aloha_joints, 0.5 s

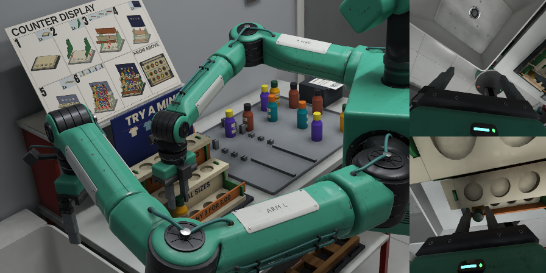R joints 98 14 -105 92 97 -75 102, 570 20 96, 1 1 -100, -42 -91 -2, 34. L joints 98 53 -83 92 -85 103 -140, 617 344 259, 0 0 -100, 0 -100 0, 110. Torso joints 635. Base. Camera 35 1181 939, 32 -83 -46, -94 -32 -8
[1.716, 0.928, -1.455, 1.607, -1.476, 1.798, -2.446, 1.00, 1.704, 0.248, -1.839, 1.613, 1.688, -1.314, 1.773, 0.31, 0.635, 0.000, 0.000, 0.000]

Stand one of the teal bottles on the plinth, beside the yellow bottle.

[1.716, 0.927, -1.455, 1.608, -1.476, 1.798, -2.445, 1.00, 1.780, 0.367, -1.805, 1.731, 1.736, -1.364, 1.691, 0.31, 0.636, 0.000, 0.000, 0.000]
